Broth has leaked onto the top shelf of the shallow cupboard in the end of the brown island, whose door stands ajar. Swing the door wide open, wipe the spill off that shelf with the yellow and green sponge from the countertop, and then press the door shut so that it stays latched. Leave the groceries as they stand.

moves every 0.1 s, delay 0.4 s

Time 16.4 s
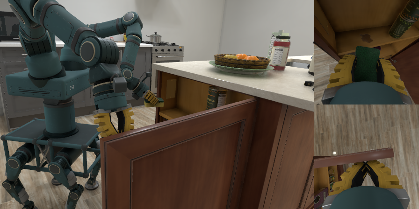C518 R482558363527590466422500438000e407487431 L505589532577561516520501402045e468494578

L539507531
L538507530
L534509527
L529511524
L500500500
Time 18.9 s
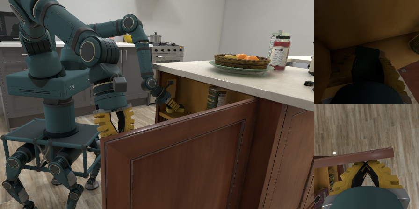C518 R482558363527590466422500438000e407487431 L532599551578561514519500402045e467494574

L511510510501483500500
L508513508500485500500
L504512505500489500500
L501510502500494500500
L500505500500498500500
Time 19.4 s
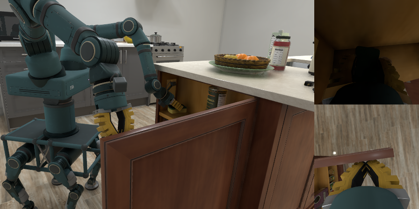C518 R483558363527590466422500438000e407487431 L536601555572561533541500409045e467501571

hold
hold
L501501499
L504501495500501500500
L508501490500503500500
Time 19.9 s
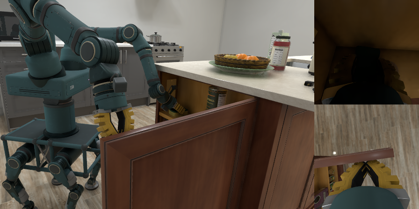C518 R483558363527590466422500438000e407487431 L537605557568562540551500414045e468506570

L513501483500505500500
L516501479500506500500
L518501477500507500500
L518501477500507500500
L519501476500508500500
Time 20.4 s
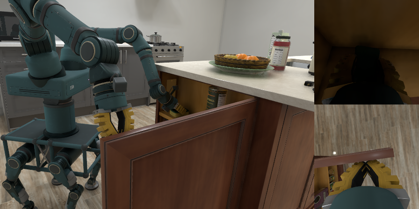C518 R482558363527590466422500438000e407487431 L540606553569562537547500412045e468509568

L519502476499509500500
L519502477499510500500
L518502477500510500500
L517502476500510499500
L513502477499509499500
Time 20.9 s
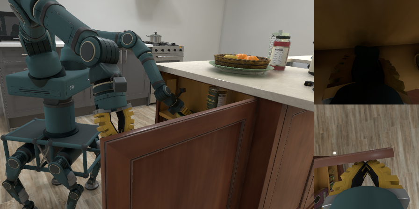C518 R482558363527590466422500438000e407487431 L550606540573562528535501406045e467517564

L503501481499507500500
L492502487500503500500
L485502499500497500500
L481502512500493500500
L480502521500491500500
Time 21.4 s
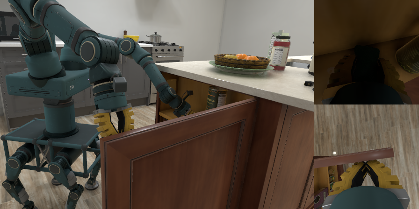C518 R483558363527590466422500438000e407487431 L556606529577562516520500402045e465524561

L480502525500490500500
L480502526500490501500
L480502527501491501500
L481502526501492501500
L481502526500493500500
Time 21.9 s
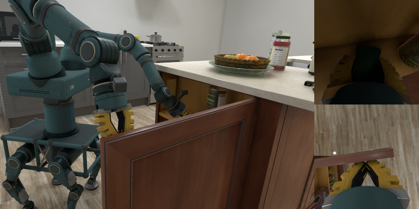C518 R482558363527590466422500438000e407487431 L548606534576561523530500405045e466517562

L480502527500493500500
L481502526501493500500
L484502522501494501500
L488502517500495501500
L493502511
